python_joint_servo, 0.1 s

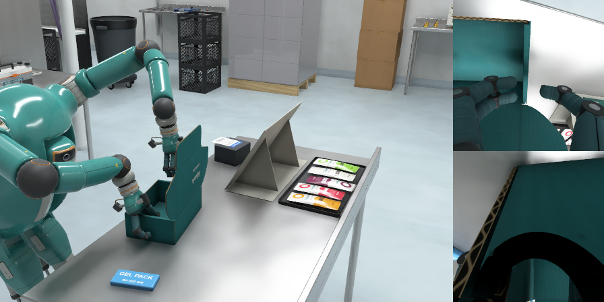R joints 94 57 -84 117 54 -78 2, 511 -145 19, 43 -8 -90, 8 100 -5, 8, tips 0 -14 129, 12 12 130, -12 11 130. L joints 135 49 -116 101 106 -58 -23, 520 98 120, 18 3 -98, 6 100 5, 30, tips 0 24 129, 12 -23 131, -12 -23 130. Torso joints 438. Base. Camera 1009 -1302 797, -21 90 -37, 97 23 1
right.servo_j([1.635, 0.996, -1.473, 2.042, 0.950, -1.360, 0.034])
right.gripper.move(0.008)
right.move_thumb(0.000, -0.014, 0.129)
right.move_index(0.012, 0.012, 0.130)
right.move_middle(-0.012, 0.011, 0.130)
left.servo_j([2.349, 0.859, -2.029, 1.768, 1.846, -1.018, -0.406])
left.gripper.move(0.030)
left.move_thumb(0.000, 0.024, 0.129)
left.move_index(0.012, -0.023, 0.131)
left.move_middle(-0.012, -0.023, 0.130)
torso.move(0.438)
base.move(0.000, 0.000, 0.000)

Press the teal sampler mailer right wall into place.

right.servo_j([1.617, 0.985, -1.482, 2.032, 0.924, -1.350, 0.040])
right.gripper.move(0.000)
right.move_thumb(0.000, -0.009, 0.125)
right.move_index(0.012, 0.007, 0.127)
right.move_middle(-0.012, 0.005, 0.127)
left.servo_j([2.347, 0.858, -2.029, 1.766, 1.846, -1.017, -0.407])
left.move_thumb(0.000, 0.024, 0.130)
left.move_index(0.012, -0.024, 0.131)
